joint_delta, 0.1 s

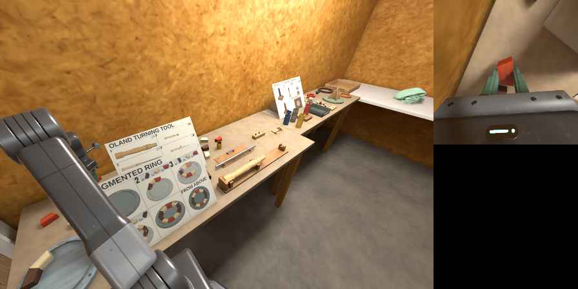R joints -14 58 57 0 65 68, 702 95 66, 0 0 -100, -80 -60 0, 27. Torso joints 453. Base. Camera -98 -53 689, 63 -49 -60, -61 -79 0

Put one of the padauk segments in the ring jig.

R495477509500515410473 B500500500
